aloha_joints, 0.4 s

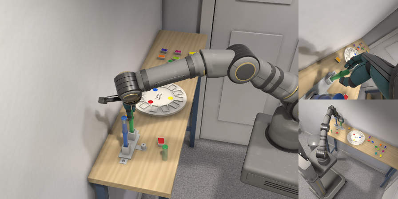R joints -29 48 3 55 -38 87 109, 559 176 123, 1 0 -100, 31 -95 0, 29, tips 13 19 104, 20 60 105, 6 60 106. Torso joints 519. Base. Camera 165 925 837, 31 -72 -61, -92 -39 -1
[-0.513, 0.845, 0.052, 0.955, -0.665, 1.525, 1.902, 0.35, 0.013, 0.019, 0.104, 0.020, 0.060, 0.105, 0.006, 0.060, 0.106, 0.519, 0.000, 0.000, 0.000]

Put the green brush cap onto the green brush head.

[-0.523, 0.752, 0.057, 0.958, -0.671, 1.576, 1.817, 0.35, 0.013, 0.019, 0.104, 0.020, 0.060, 0.105, 0.006, 0.061, 0.106, 0.519, 0.000, 0.000, 0.000]
